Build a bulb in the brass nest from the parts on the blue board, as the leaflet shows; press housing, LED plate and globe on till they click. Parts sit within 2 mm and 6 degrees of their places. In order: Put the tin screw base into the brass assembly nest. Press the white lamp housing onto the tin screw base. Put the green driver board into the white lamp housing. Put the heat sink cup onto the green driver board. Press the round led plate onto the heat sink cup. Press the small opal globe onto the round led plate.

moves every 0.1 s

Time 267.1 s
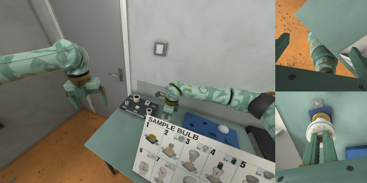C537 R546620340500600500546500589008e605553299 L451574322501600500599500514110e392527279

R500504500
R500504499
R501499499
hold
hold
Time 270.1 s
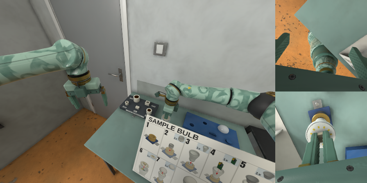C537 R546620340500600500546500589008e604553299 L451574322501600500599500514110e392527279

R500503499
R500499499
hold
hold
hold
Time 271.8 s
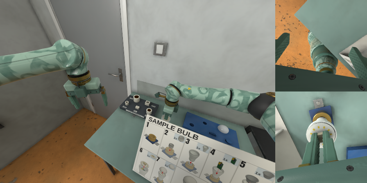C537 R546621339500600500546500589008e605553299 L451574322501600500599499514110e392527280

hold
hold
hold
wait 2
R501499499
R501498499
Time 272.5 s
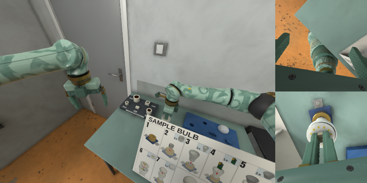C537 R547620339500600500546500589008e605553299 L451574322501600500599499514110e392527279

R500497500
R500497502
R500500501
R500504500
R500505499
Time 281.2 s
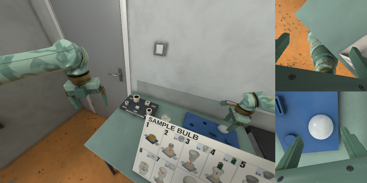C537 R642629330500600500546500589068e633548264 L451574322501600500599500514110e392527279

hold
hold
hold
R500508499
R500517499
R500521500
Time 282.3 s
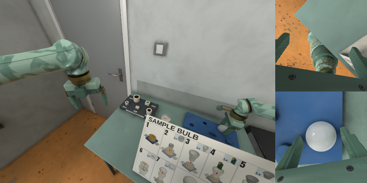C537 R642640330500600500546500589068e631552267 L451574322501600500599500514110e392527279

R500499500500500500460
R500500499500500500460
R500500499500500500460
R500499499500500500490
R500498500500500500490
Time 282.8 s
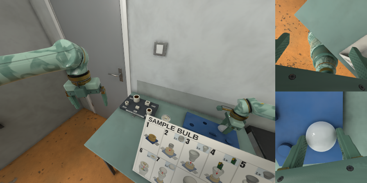C537 R642640330500600500546500589054e631552267 L451574322501600500599500514110e392527279

R500493500500500500490
R499485500
R494472500
R487463500
R472469502
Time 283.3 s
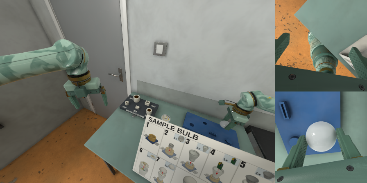C537 R637627331500600501546499589054e633548263 L451574322500600500599500513110e392527280

R458480503
R452487504
R451490505e496497512
R451491504
R450491504
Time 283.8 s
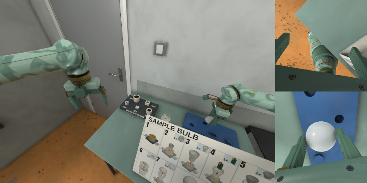C537 R611620334500600500546500589054e632546266 L451574322500600500599500514110e392527279

R450492503
R450491504499500500500
R450491504
R451491504
R451491504
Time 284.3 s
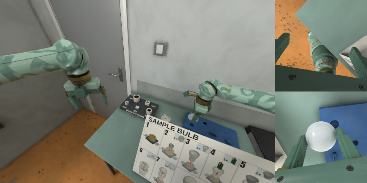C537 R583616336500600499546500589054e626547278 L451574322500600500599500514110e392527279

R450491504
R450491503
R451492504
R451492504
R453494504
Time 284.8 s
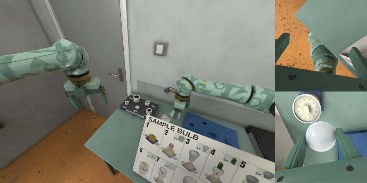C537 R556611339500600499546500589054e613548293 L451574322500600500599500514110e392527279

R462502503
R474509501
R488509500
R497505500
hold
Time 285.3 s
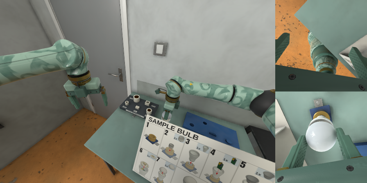C537 R546615340500600500546500589054e605551299 L451574322500600500599500513110e392527279

hold
hold
R500506499
R500511499
R500510500
R501507500
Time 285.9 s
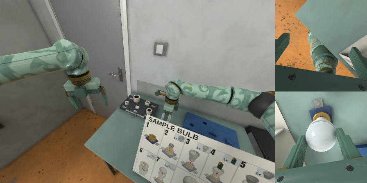C537 R546618340500600499546501589054e604552299 L451574322501600500599500514110e392527279

R501505499
R500505499
R500506500
R500507500
R500509499
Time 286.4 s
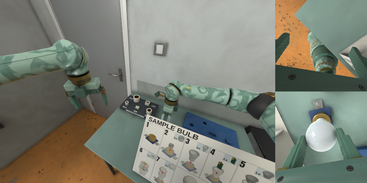C537 R546620340500600500546500589054e604553300 L451574322501600500599499514110e392527280

R501511499
hold
hold
R502505499
R502501499499500500517
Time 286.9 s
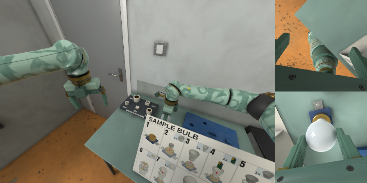C537 R546620340500600500546500589054e604554300 L451575322501600500599499514110e392527280

R501500499
hold
hold
R500497499
R500491500
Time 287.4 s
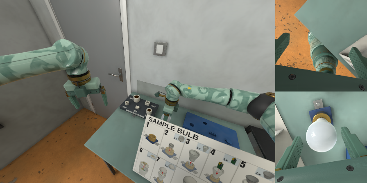C537 R546620340500600500546501589071e605553299 L451574322501600500599499514110e392527279

R500481500
R500468499
R500461499
R500466499
R500477500
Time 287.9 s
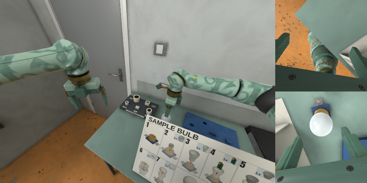C537 R546604340499600500546500589071e606545299 L451574322501600500599499514110e392527280

R500488500
hold
hold
hold
hold
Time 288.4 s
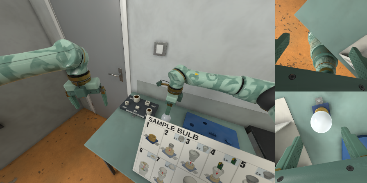C537 R546601340500600500546501589071e606544299 L451574322501600500599500514110e392527279

hold
hold
hold
hold
hold
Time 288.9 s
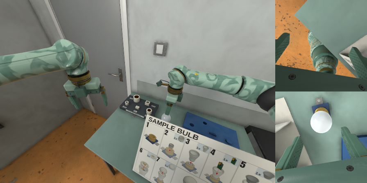C537 R546601340500600500546501589071e606544299 L451574322501600500599500514110e392527279

done
